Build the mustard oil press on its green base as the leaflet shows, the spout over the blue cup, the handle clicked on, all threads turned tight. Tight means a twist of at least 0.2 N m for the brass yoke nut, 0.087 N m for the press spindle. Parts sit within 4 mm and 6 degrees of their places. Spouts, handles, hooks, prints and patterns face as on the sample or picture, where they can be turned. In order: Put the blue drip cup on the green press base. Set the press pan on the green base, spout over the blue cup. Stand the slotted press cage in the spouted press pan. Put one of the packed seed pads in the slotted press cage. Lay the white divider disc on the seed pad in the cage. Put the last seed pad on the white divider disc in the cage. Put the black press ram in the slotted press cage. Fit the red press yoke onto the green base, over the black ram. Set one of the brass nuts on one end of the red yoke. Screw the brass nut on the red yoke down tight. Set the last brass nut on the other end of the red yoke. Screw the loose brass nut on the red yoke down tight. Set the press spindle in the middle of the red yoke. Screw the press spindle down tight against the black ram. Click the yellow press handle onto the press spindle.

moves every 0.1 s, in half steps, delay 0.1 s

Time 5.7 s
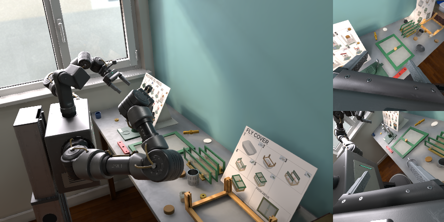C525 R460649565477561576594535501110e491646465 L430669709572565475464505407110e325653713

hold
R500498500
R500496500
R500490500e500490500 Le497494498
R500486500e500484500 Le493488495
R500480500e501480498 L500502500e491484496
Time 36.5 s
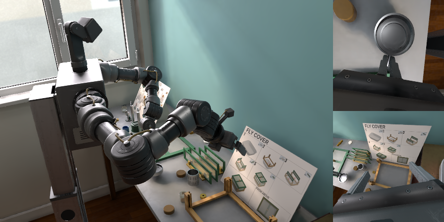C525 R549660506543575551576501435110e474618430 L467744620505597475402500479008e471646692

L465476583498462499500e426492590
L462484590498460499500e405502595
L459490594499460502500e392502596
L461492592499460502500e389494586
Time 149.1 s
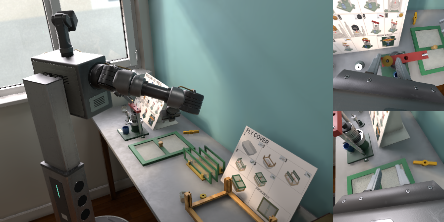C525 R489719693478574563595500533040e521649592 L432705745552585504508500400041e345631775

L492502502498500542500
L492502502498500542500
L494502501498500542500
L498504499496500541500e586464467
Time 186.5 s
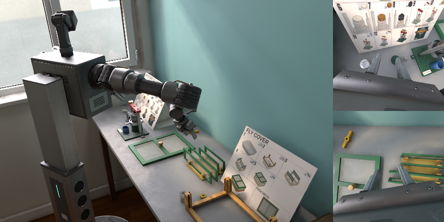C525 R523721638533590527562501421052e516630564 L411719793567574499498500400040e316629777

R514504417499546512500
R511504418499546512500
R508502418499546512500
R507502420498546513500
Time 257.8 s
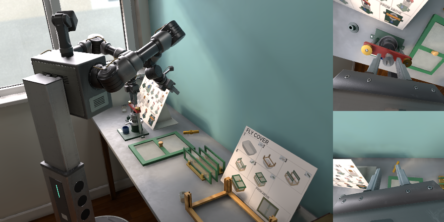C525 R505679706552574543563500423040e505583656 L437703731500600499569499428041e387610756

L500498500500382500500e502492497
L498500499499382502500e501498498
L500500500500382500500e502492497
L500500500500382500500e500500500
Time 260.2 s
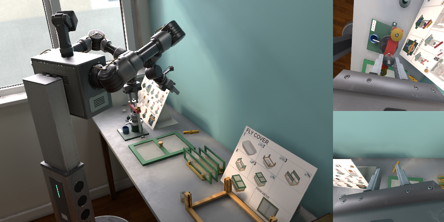C525 R505679705552574543563500423040e505583655 L437703731500600500595500532029e389602753

L502500501501618498500
L502500501501618498500
L502500501501620498500
L502500501501618498500
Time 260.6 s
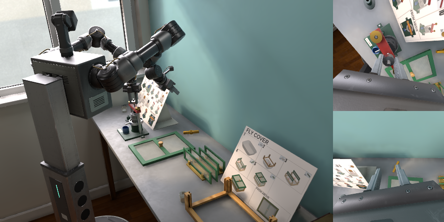C525 R505679705552574543563500423040e505583656 L437703731500600500588500453029e391596749

L502500501499618497500e502486494
L502500501499618497500e500500500
L502500501499618497500e499502502
L503500499499618497500e497504505
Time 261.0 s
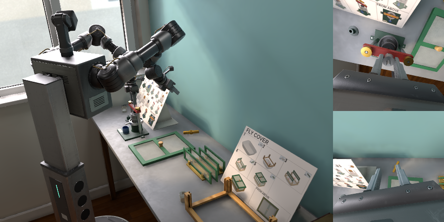C525 R505679705552574543563500423040e505583656 L437703731500600500525500403029e391595748

L503500499499618497500
L503500499499618497500e497504505
L503500499499618497500
L503500499498618499500e497504505
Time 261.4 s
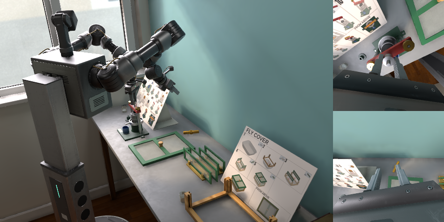C525 R505679706552574543563500423040e505583656 L437703731500600500447500415029e391594748

L503500499501618498500e499502502
L501500498501618498500e497506505
L501500498500618500500
L501500498500618500500e499500502
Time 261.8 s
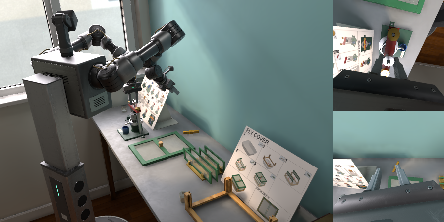C525 R505679706552574543563500423040e505583656 L437704731500600500402500481029e391594748

L501500498501612498500
L501500498500572500500
L501500498498532499500
hold
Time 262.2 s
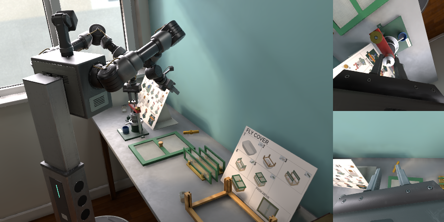C525 R505679706552574543563500423040e505583656 L437704731500600500406500533029e392594747

hold
hold
L501498498500484500512
L501498498500464500500
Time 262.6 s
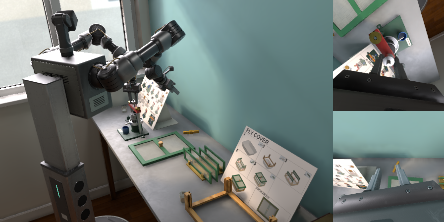C525 R505679706552574543563500423040e505583656 L437704731500600500405500531035e392594747

L500500500498432499500
L500500500498404499500
L499500502500386500500
L497500501500382500500
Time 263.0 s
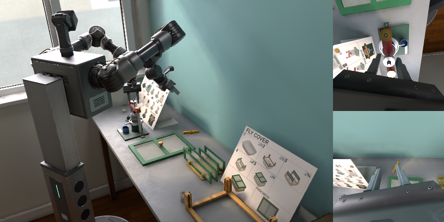C525 R505679706552574543563500423040e505583656 L438703731500600500404500472041e390598750

L498500499500382500500
L500500500500382500500
L500500500500382500500
L500500500500382500500
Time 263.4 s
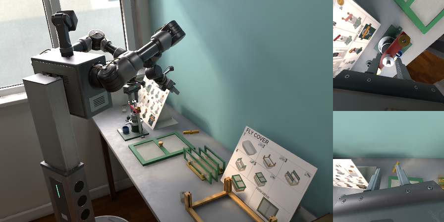C525 R505679705552574543563500423040e505583656 L438703731501600500455500411041e388604754

L498502499500382500500e493522510
L499500502500380500500
L500500500499382502500
L500500500499382502500e497512505
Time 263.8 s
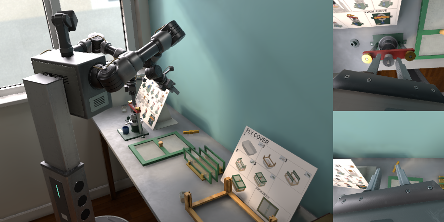C525 R505679706552574543563500423040e505583656 L437703731500600500534500406041e387609755

L500500500500382500500e499504502
L500500500500382500500e500502500
L501500498500382500500e499500502
L500500500500382500500
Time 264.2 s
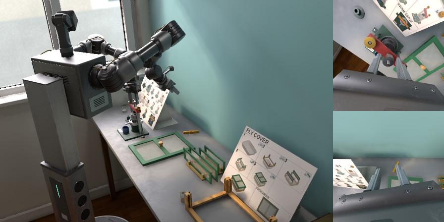C525 R505679705552574543563500423040e505583655 L437704731501600500592499461041e387610756

L500498500500382500500e500498500
L498500499499384502500e499498502
L498500499499382502500e501488498
L498500499500382500500
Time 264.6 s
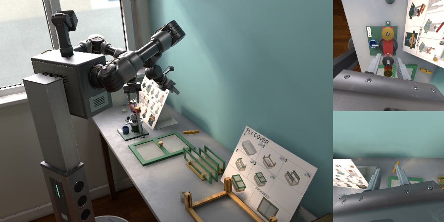C525 R505679706552574543563500423040e505583656 L437704731500600500592500540041e387610756

L500498500500382500500e501496498
L500500500500382500500e500498500
L500500500500382500500e499502502
L500500500500390500500e500498500
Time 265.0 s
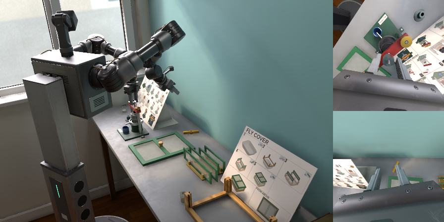C525 R505679705552574543563500423040e505583656 L437704731500600500533500594041e387610756

L500500500498428499500
hold
L498500499499494502500
hold
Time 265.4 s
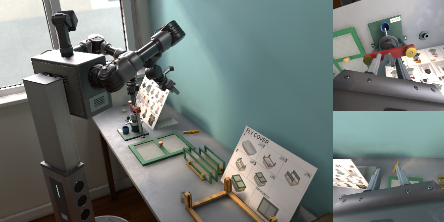C525 R505679705552574543563500423040e505583656 L437704731500600500502500600041e387610756

L500500500500500500500
L500500500501508498483
L500500500500522500500
L500500500500550500500
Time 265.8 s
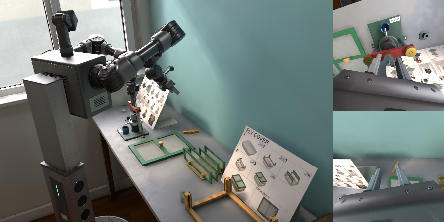C525 R505679706552574543563500423040e505583656 L437704731500600500508500600037e387609755

L500500500500584500500e506476492
L500500500500608500500
L500500500501616498500
L500500500501616498493e504470491
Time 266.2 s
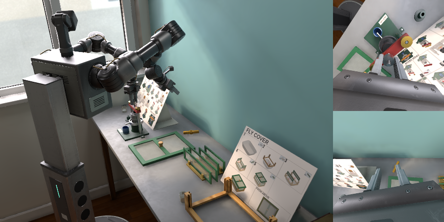C525 R505679705552574543563500423040e505583656 L437704731500600500568500573029e388605754

L500500500501618498504
L500500500501618498500
L500500500501618498500
L502500501501618498500e510470482
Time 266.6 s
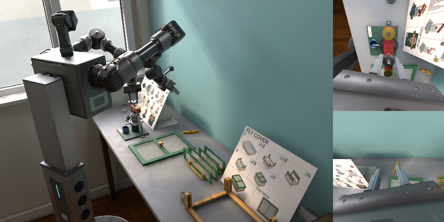C525 R505679705552574543563500423040e505583656 L437704731500600500600500501029e390600751

L502500501501618498500
L502500501501618498500
L502500501501618498500e502488494
L502500501501618498500e498504503
